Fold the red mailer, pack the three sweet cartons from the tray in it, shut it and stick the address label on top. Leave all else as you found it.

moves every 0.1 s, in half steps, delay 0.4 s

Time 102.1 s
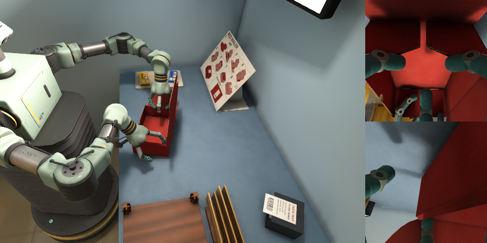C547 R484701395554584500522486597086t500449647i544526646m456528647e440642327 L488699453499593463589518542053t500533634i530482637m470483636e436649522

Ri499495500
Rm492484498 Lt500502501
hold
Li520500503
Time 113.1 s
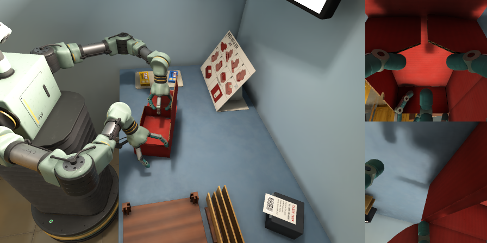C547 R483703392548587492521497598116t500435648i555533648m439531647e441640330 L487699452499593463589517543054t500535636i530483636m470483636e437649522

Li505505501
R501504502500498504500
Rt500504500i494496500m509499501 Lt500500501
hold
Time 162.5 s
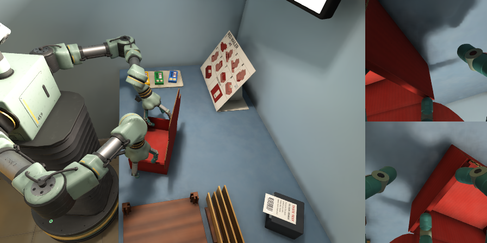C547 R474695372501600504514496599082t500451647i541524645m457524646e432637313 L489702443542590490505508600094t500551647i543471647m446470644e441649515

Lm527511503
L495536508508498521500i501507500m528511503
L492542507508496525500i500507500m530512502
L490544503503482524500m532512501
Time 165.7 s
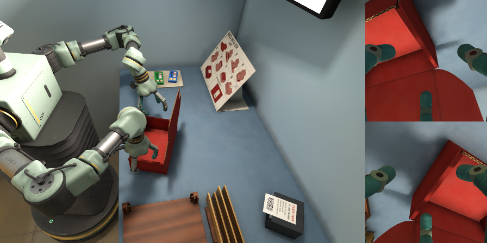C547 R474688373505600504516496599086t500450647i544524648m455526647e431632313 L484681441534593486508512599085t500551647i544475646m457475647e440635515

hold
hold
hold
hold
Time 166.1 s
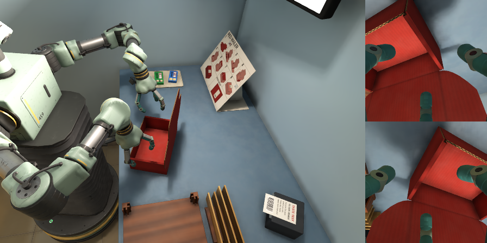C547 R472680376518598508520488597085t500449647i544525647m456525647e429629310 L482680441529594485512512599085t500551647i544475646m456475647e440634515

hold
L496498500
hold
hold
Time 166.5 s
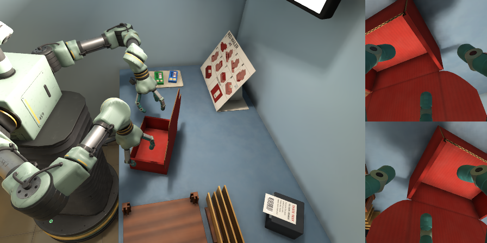C547 R472680376518598508520488597085t500449647i544525647m456525646e429629310 L482680441529594485512512599086t500551647i544475646m456475647e440634515

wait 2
Lt500501501i502499501m499499501
Lt500509502i508495502m492495502
Lt500518502i518490502m483490502
Lt500524501i523487500m477487500
Lt500520499i519489498m481489498
Lt500514498
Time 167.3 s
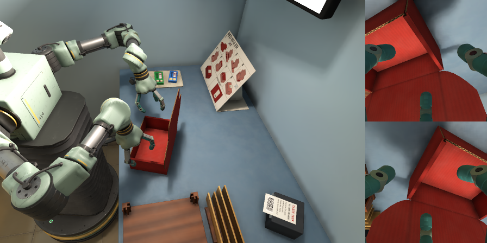C547 R472680376518598508520488597085t500449647i544525647m456525646e429629310 L481680441529594485512512599086t500551647i544475647m456474647e440634515

Lt500507498
hold
Lt500500499
Rt500498500i501501500m499501500
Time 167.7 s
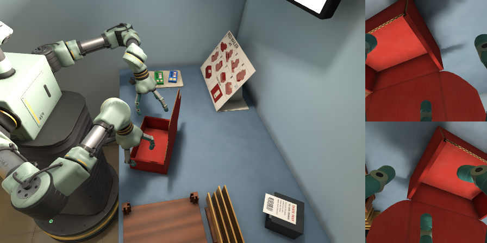C547 R472680376518598508520488597085t500449647i544525647m456525646e429629310 L481680441529594485512512599137t500576649i566462648m434461648e440634515

Rt500490502i508505502m492505502
Rt500482502i517511502m483510502
Rt500473500i523514500m477513500
Rt500481499i519511498m481511498
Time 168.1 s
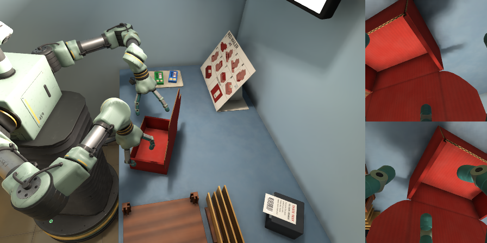C547 R472680376518598508520488597085t500449647i544525647m456525646e429629310 L481680441529594485512512599142t500582647i570459647m430459647e440634515

Rt500487498
Rt500494499
Rt500497499
hold
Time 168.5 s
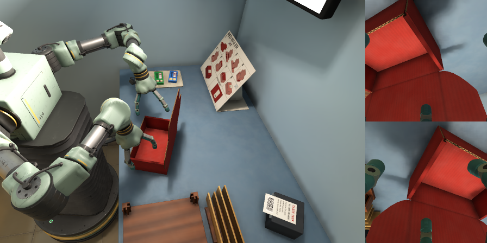C547 R472680376518598508520488597122t500431649i560535649m440534649e429629310 L481680441529594485512512599142t500582646i570459647m430459647e440634515

L476494507t500491500i493504500m507504500
L438486521t500487500i490506500m510506500
L402478536t500488500i490505500m509506500
L382474544t500492500i491505499m509505499
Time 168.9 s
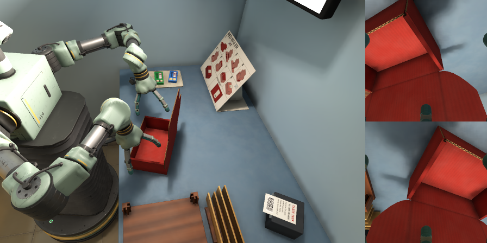C547 R472680376518598508520488597142t500417647i570541647m430541647e429629310 L481680441529594485512512599142t500582646i570459647m430459647e440634515

L397480539t500494500i491505499m509505499
L437488524t500495500i491506500m509505500
Lt500495500i496503500m504503500
L494498501t500494500i495503500m505503500
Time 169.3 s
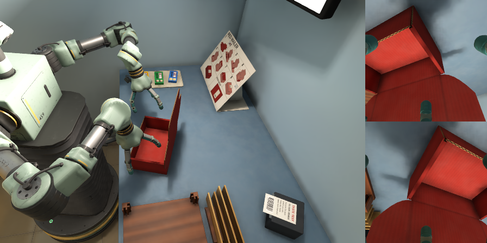C547 R472680376518598508520488597142t500418647i570541647m430541647e429630310 L474678444529594485512512599124t500570647i561465647m439465647e437633519

Lt500493500
Lt500495501i487507500m512507500
Lt500501500i499501500m502501500
Lt500499500i501499500 B502498494
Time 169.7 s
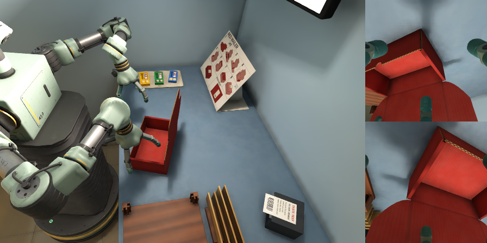C547 R472680376518598508520488597142t500418647i570541647m430541647e429630310 L461676449530594485512512599104t500562647i551471647m448470647e433632526

B507494480
B512489461
Lm499499500 B517484446
B520480436
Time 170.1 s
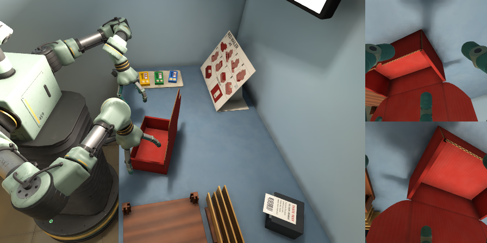C547 R472680376518598508520488597142t500418647i570541647m430541647e429630310 L461676449529594485512512599089t500557647i543475647m456475647e432632526

B522478432
B520479434
R493494504499500498500 B517482443
B513487457
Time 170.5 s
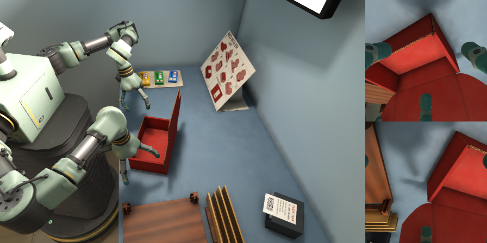C547 R471680357519598506531489594142t500418647i570541647m430541647e419630293 L469676430527594481524512596094t500556647i548472646m453473647e454632506

B508493475
hold
hold
R499496505
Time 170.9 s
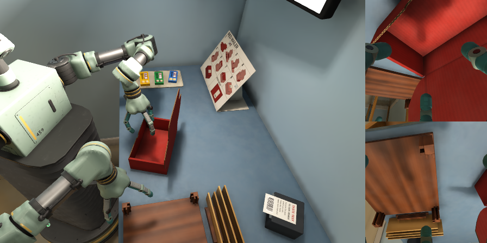C547 R467680329519598503546488588142t500418647i570541647m430541647e406629277 L476676402524595478539512591095t500556647i548472646m453472647e470632484

hold
hold
hold
hold
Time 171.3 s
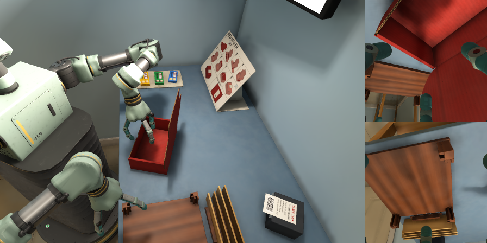C547 R464680323520598502550488586142t500418647i571541647m430541647e402629273 L477676395523594477543512590095t500556647i548472646m453472647e475632477

hold
hold
L501502537501484502500
L506508571502470503500
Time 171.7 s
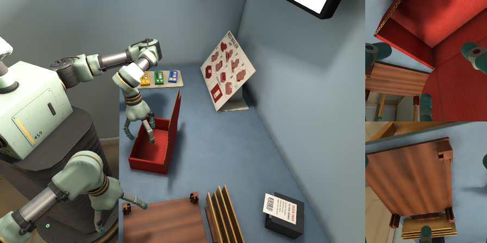C547 R464680323520598502550489586142t500418647i571541647m430541647e402629273 L477676395523595477543512590095t500556647i548472646m453472647e475632477

L509512603503458505500
L508512610504454507500
L508512610504454507500
L509512607504454507500
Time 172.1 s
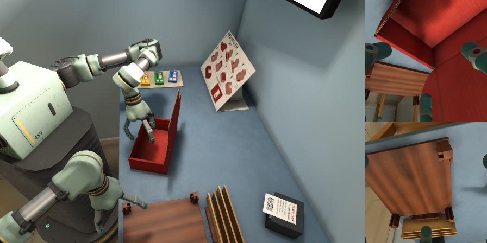C547 R464680323520598501550489586142t500418647i571541647m430541647e402629273 L478676398523595478539512591095t500556647i548472646m453472647e474632481

L509514607503454505500
L509514607504454507500
L510512609504454507500
L510512609501454506500
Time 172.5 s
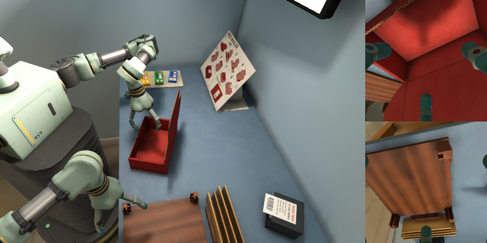C547 R464680323520598501550489586142t500418647i571541647m430541647e402629273 L480679416525596486513511599095t500556647i548472646m453472647e467634495

L510512609501454506500
L509512607501454506500
L504510607501454506500
L499508606500454507500
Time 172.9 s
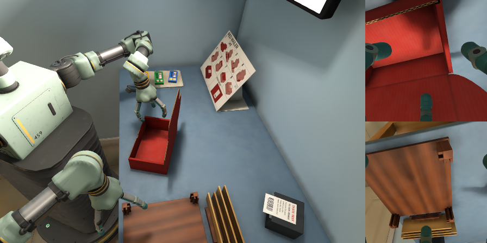C547 R464680323520598501550489586142t500418647i571541647m430541647e402629273 L482681433524597494489509599095t500556647i548472646m453472647e461636505

L486506604500454507500
L476502603500454507500
L469498603499454505500
L467496604499454505500
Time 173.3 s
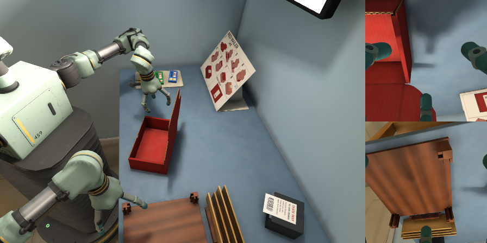C547 R464680323520598501550489586142t500418647i571541647m430541647e402629273 L484684451521598500462508592095t500556647i548472646m453472647e450639517

L465496603497454507500
L465498603497454507500
L465498603497454507500
L465498603497454507500e426516529
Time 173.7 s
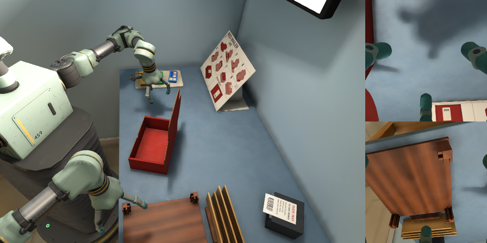C547 R465680323520598501550489586142t500418647i571541647m430541647e403629273 L481685470516599504438507578095t500556647i548472646m453472647e437642526

L463496604497454507500e427518523
L465496603496454505500e432518518
L465496603498454504500e434512514
L465498603496454505500e437510512
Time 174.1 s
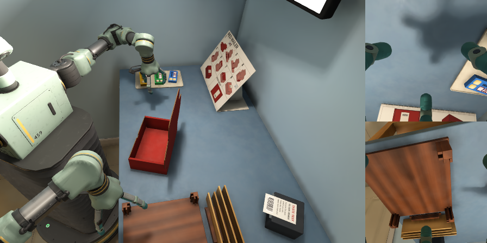C547 R465680323520598501550489586142t500418647i571541647m430541647e403629273 L476685488511599506419505559095t500556647i548472646m453472647e423645534

L465500603496454505500e441506510
L464506602495454503500e441508508
L465518596495454503500e449512505
L467532592495454503500e457520503
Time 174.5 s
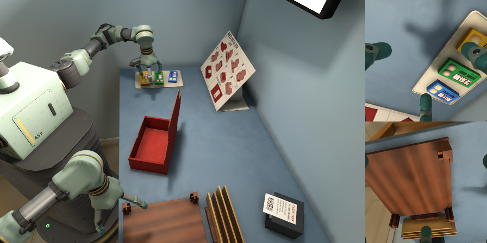C547 R464680323520598501550489586142t500418647i571541647m430541647e402630273 L470685506506600505406504534095t500556647i548472646m453472647e410648538

L470550586495454503500e459524502
L474558577494458501500e467532499
L482544551497470502500e478522499
L490522525500484500500
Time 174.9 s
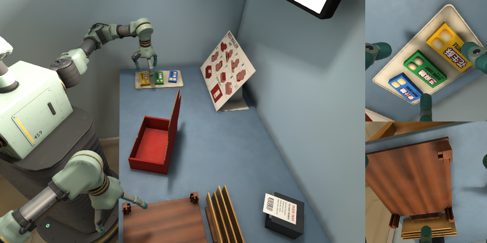C547 R465680323520598501550489586142t500418647i571541647m430541647e403629273 L465686524502600503400502507095t500556647i548472646m453472647e399649540

hold
hold
hold
L497496499
